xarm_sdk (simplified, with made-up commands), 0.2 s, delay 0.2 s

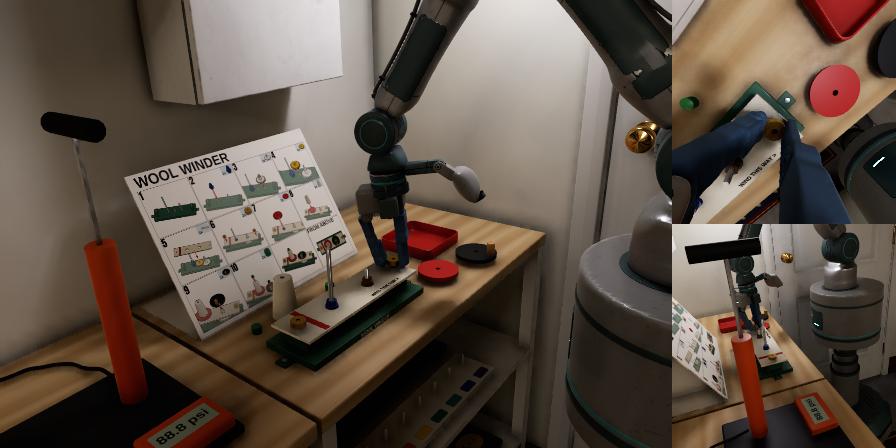R 462 131 64, -10 -6 -99, -84 -53 11, 23. Base. Camera -129 870 517, 66 -65 -37, -71 -70 -6
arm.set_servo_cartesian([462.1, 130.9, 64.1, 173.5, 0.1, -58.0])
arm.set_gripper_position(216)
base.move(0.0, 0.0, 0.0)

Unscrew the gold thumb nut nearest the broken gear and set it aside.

arm.set_servo_cartesian([462.4, 130.6, 69.3, 173.6, -0.2, -58.5])
arm.set_gripper_position(85)
base.move(0.2, 0.0, 0.0)
